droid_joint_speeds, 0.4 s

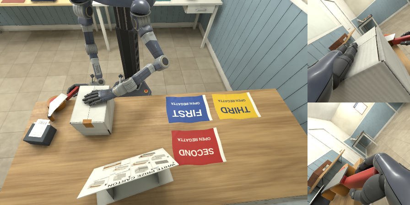R joints 7 11 -48 51 89 82 32, 532 -203 819, 99 -9 7, -10 -99 6, 35, tips 15 22 125, 21 72 126, 4 72 125, -12 73 122, -28 75 109. L joints 49 52 -73 77 98 -48 -56, 584 104 937, 24 -39 -89, -46 76 -46, 29, tips 51 -105 74, 27 -143 96, 4 -153 102, -18 -145 97, -40 -123 85. Torso joints 599. Base. Camera 994 550 1745, -53 -13 -84, -29 96 3

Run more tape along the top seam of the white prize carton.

[-0.02, 0.03, 0.01, -0.03, 0.03, -0.01, 0.00, 0.65, -0.001, 0.005, 0.000, 0.000, -0.005, -0.001, 0.000, -0.004, 0.000, 0.000, -0.007, 0.000, 0.000, -0.004, 0.000, 0.00, 0.00, 0.00, 0.00, 0.00, 0.00, 0.00, 0.70, 0.000, 0.000, 0.000, 0.000, 0.000, 0.000, 0.000, 0.000, 0.000, 0.000, 0.000, 0.000, 0.000, 0.000, 0.000, 0.000, 0.000, 0.000, 0.000]
